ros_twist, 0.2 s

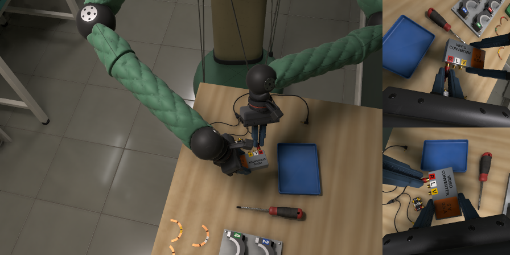R 903 5 125, -13 48 -87, 96 27 0, 52. L 835 51 130, 53 -2 -85, 25 -95 18, 10. Camera 1416 -23 1264, -49 -11 -87, -5 99 -9

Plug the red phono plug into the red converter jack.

right_twist: {linear: {x: -0.001, y: 0.000, z: 0.000}, angular: {x: 0.02, y: -0.03, z: -0.03}}
right_gripper: {position: 0.042}
left_twist: {linear: {x: -0.017, y: -0.004, z: -0.001}, angular: {x: 0.00, y: 0.00, z: 0.00}}
left_gripper: {position: 0.000}
